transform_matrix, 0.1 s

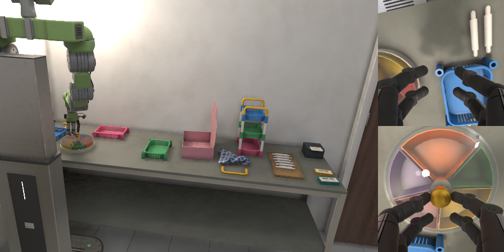R 484 91 861, 0 0 -100, -99 -13 0, 28, tips 18 -22 147, 18 22 147, -18 22 146, -18 -20 146. L 445 261 904, 0 0 -100, 22 97 0, 39, tips 18 28 147, 18 -28 147, -18 -28 147, -18 28 147. Base. Camera -1231 -851 1635, 93 9 -35, 12 -99 5
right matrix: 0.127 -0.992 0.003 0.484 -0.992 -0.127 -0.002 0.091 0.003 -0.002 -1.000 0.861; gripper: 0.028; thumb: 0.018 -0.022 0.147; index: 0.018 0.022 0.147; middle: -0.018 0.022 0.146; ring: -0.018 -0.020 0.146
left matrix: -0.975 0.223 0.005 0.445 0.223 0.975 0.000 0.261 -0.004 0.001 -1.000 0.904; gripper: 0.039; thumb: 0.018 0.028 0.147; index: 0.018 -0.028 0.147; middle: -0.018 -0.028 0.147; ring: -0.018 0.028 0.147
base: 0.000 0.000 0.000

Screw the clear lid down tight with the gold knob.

right matrix: -0.354 -0.935 0.000 0.493 -0.935 0.354 -0.004 0.090 0.004 -0.002 -1.000 0.860; gripper: 0.012; thumb: 0.018 -0.019 0.147; index: 0.018 0.019 0.146; ring: -0.018 -0.021 0.146
left matrix: -0.975 0.223 0.005 0.445 0.223 0.975 0.001 0.261 -0.004 0.002 -1.000 0.904; gripper: 0.040; thumb: 0.018 0.027 0.147; middle: -0.018 -0.027 0.147; ring: -0.018 0.027 0.147
